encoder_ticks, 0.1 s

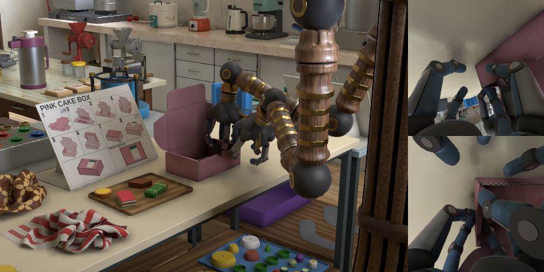R joints -8 18 -3 95 5 -108 -34, 663 -115 46, 6 8 -99, 68 73 10, 16, tips 0 -13 175, 24 0 175, 0 22 175, -11 -1 175. L joints -15 -4 -26 115 -12 -75 -55, 549 -106 64, 57 -25 -79, 14 97 -20, 70, tips 0 45 179, 45 0 179, 0 -45 178, -48 0 180. Torso joints 443. Base. Camera -674 1507 734, 63 -72 -29, -75 -66 0
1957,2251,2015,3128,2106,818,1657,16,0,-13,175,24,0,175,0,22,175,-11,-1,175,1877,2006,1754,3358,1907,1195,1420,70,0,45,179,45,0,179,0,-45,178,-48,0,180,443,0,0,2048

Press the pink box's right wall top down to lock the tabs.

1957,2250,2015,3134,2106,814,1658,1,0,-12,175,22,-1,174,-2,20,174,-7,0,173,1879,2008,1758,3400,1926,1126,1410,70,0,46,179,44,0,178,0,-45,178,-32,9,177,442,0,0,2048
